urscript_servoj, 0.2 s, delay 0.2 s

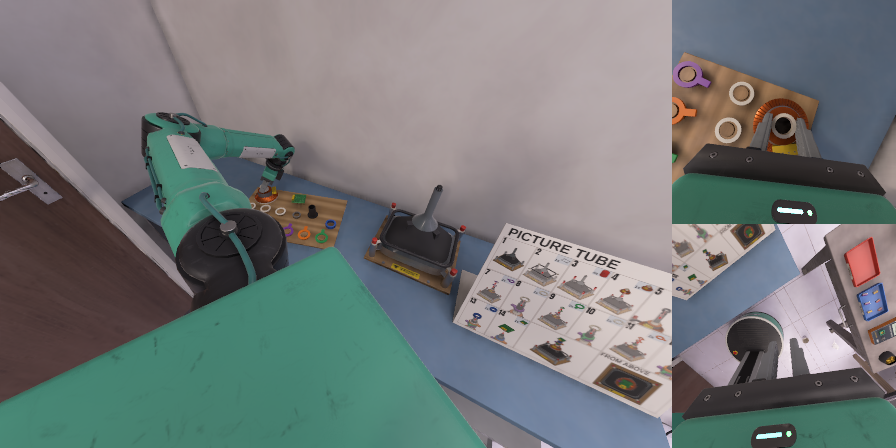R joints 121 63 -103 123 -71 95 -131, 454 -290 339, 1 0 -100, 17 -99 1, 18. L joints 84 99 -113 75 -108 80 128, 223 874 62, -43 29 -85, 56 83 0, 34. Torso joints 633. Base. Head 59 47. Camera 94 70 644, 35 58 -73, 86 -52 0
servoj([2.1047, 1.0986, -1.7968, 2.1420, -1.2433, 1.6528, -2.2841]) # right
rq_move(213) # right
servoj([1.4697, 1.7298, -1.9735, 1.3112, -1.8918, 1.4029, 2.2423]) # left
rq_move(177) # left
set_torso([0.633])
set_base([0.000, 0.000, 0.0000])
set_head([1.0296, 0.8193])

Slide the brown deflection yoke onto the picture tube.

servoj([2.1046, 1.1006, -1.7969, 2.1431, -1.2439, 1.6526, -2.2848]) # right
servoj([1.4791, 1.7632, -1.9063, 1.3526, -1.9244, 1.4705, 2.2219]) # left
rq_move(200) # left
set_base([0.000, 0.000, 0.0002])
set_head([1.0269, 0.8194])
